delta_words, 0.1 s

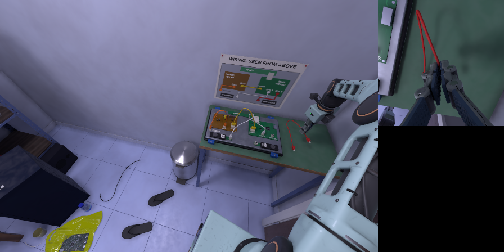R 603 630 485, 12 99 7, 95 -14 29, 3. Base. Camera 739, 0 78 63, 100 0 0

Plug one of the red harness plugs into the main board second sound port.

R right 16 up 46 away 4 tipaway 3 ccw 11 tipright 7 close 3 B500500500
